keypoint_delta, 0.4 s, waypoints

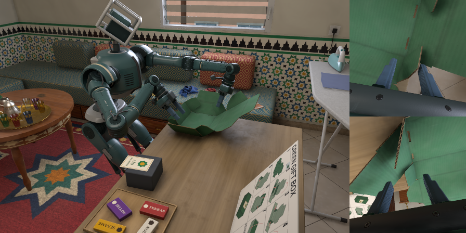R 13 611 1171, 64 71 -29, 41 0 91, 59. L 240 647 1364, -28 96 -1, 37 12 92, 43. Base. Camera 725, -1 47 88, 100 2 0

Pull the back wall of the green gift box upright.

R500500500 L494505480501495505511507538 B500500500
